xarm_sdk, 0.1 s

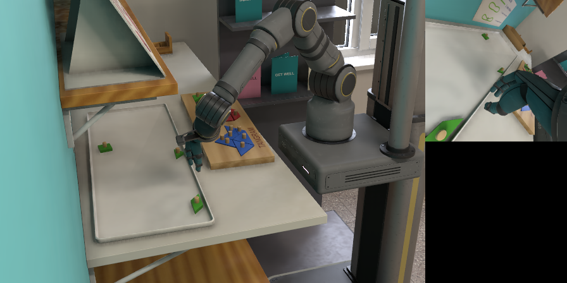R 471 102 75, 0 -1 -100, 9 -100 1, 22, tips 13 22 105, 20 57 105, 5 57 105. Base. Camera 729 1294 736, -22 -87 -44, -96 26 -3
arm.set_servo_cartesian([471.0, 102.0, 74.7, 179.2, 0.2, 5.1])
arm.set_gripper_position(237)
arm.move_thumb(12.5, 22.0, 104.8)
arm.move_index(19.7, 57.3, 105.3)
arm.move_middle(5.3, 56.7, 105.0)
base.move(0.0, 0.0, 0.0)

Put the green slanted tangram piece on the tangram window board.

arm.set_servo_cartesian([486.3, 167.9, 59.3, 179.7, 0.1, 6.9])
arm.set_gripper_position(238)
arm.move_thumb(12.6, 21.7, 104.9)
arm.move_index(19.7, 56.6, 105.3)
arm.move_middle(5.3, 56.6, 105.0)
